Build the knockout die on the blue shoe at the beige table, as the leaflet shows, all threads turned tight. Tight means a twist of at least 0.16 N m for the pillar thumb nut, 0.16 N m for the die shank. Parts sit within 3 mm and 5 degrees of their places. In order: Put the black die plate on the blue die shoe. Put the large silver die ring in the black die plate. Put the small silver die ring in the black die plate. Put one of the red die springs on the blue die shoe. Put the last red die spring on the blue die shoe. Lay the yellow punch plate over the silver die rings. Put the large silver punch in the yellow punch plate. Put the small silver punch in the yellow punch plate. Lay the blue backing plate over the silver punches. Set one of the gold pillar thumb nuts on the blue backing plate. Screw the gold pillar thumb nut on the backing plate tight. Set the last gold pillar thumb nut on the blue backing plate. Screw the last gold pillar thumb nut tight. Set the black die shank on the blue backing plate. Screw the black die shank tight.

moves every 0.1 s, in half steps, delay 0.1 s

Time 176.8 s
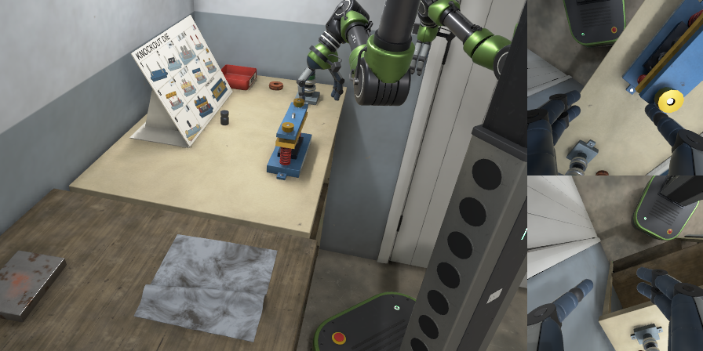C534 R637627601499600500450500413059t500461645i512538646m488538646e666591510 L550634550500600500405500469088t500550646i512445647m488444647e570590470

L511500449t500503500
L496502451t500506500
L481500457t500507500
L469502472t500509499
L462500489t500510499
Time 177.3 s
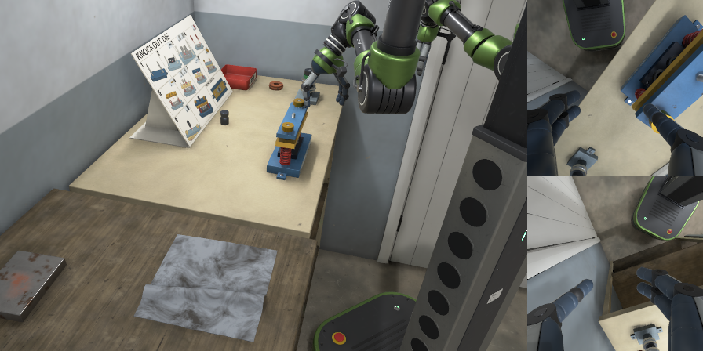C534 R637627601499600500450500413059t500461645i512538646m488538646e666591511 L551634541500600500405500469086t500548646i512445647m488444647e570591462

L457500512t500512499
L457500527t500512498
L450498527t500511498
L448498514502500501500
L443500494500480500500t500500501
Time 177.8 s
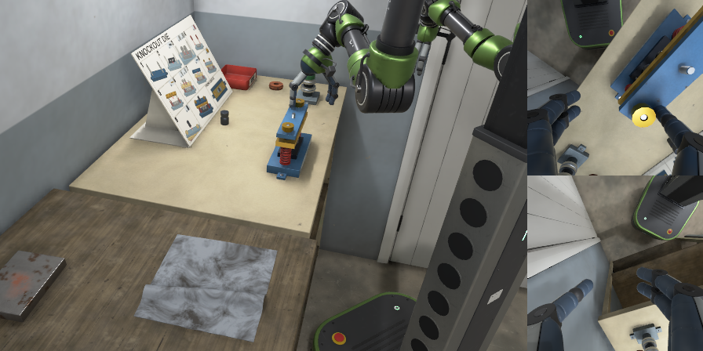C534 R637627601500600500450500413059t500461645i512538646m488538646e666591511 L543634542501600500405500468100t500562644i512445647m488444647e569591463

L443498481499460502500t500496501
L456498481499460502500t500494501
L473498486499472502500
hold
hold
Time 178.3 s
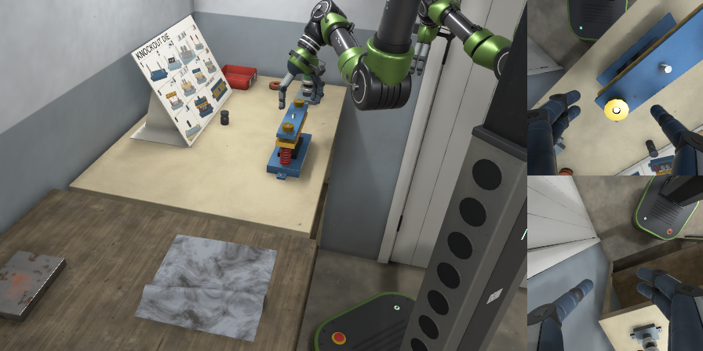C534 R637627601499600500450500413059t500461645i512538646m488538646e666591511 L534634541500600499413500450096t500558645i512445647m488444647e568590466

hold
hold
Lt500495500i500504500m500503500
Lt500487500i500512500m500511500
Li500512500m500511500
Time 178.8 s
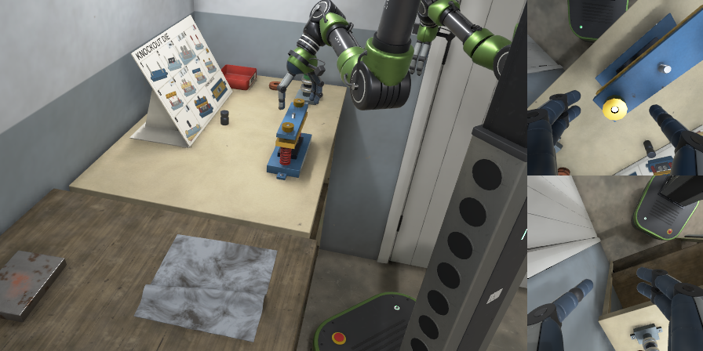C534 R637627601500600500450500413059t500461645i512538646m488538646e666591511 L534634541500600499414500449092t500555645i512447647m488446647e568590466

Lt500488500i500512500m500511500
L501498498t500488500i500512500m500511500
Lt500488500i500512500m500512500
Lt500488500i500512500m500512500
Lt500488500i500512500m500512500
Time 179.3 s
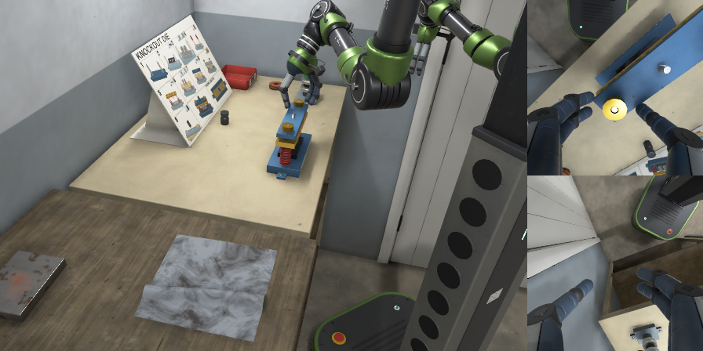C534 R637627601500600500450500413059t500461645i512538646m488538646e666591511 L534634541500600499414500449054t500536645i512465647m488463647e568590466

Lt500488500i500512500m500512500
Lt500488500i500512500m500513500
Lt500489500i500500499m500513500
Lt500499500i500503499m500501500
Lt500495497i500508497m500502498
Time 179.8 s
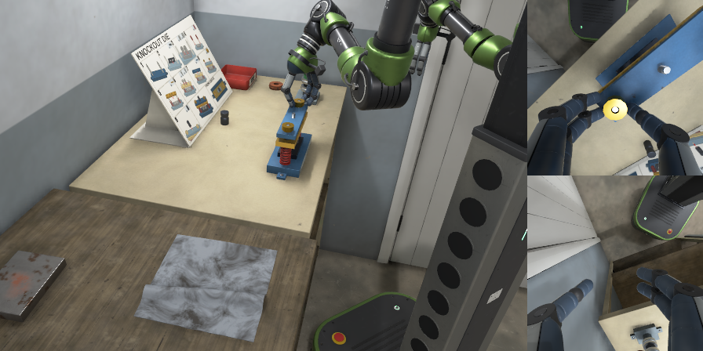C534 R637627601499600500450500413059t500461645i512538646m488538646e666591511 L534634540500600499414500449029t500522646i512472648m488480647e568590466

Lt500487494i500514496m500508496
Lt500481492i500516495m500513495
Lt500485494i500510497m500510496
L502498499502504501500t500483493i500510497m500511496
L502496499502522501500t500481492i500512496m500513495
L502494499502542501500t500480492i500513496m500514495
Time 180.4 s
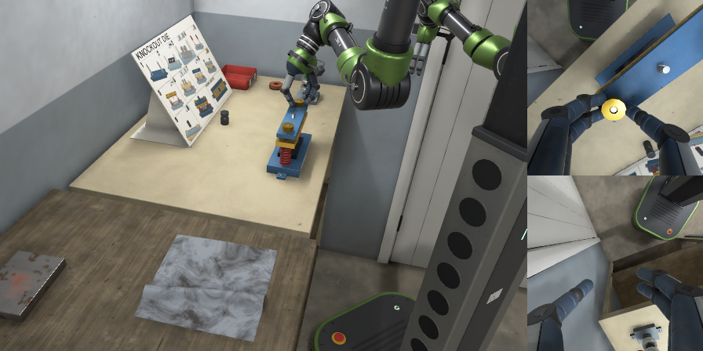C534 R637627601500600500450500413059t500461645i512538646m488538646e666591511 L534634540500600499414500450022t500520644i512480645m488481645e568590466

L502494501502560501500t500481492
L502494501502568501500
L502494501502572501500
L502494501502572501500
L502494499502574501500
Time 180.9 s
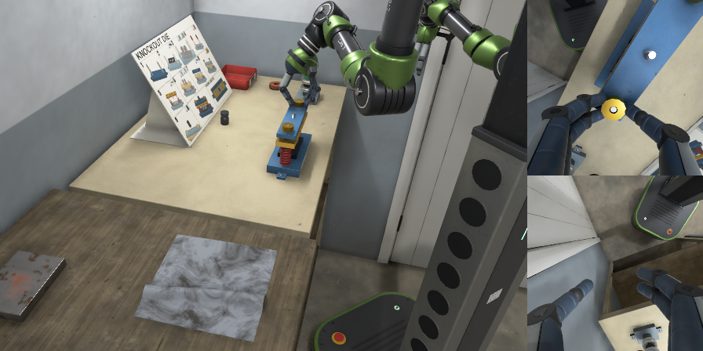C534 R637627601500600500450500413059t500461645i512538646m488538646e666591511 L534634541500600500402500483022t500519644i512480645m488481645e569591460

L504494501502574501500
L502494499502574501500
L502494499502572501500
L502494499502572501500
L502494499501572502500
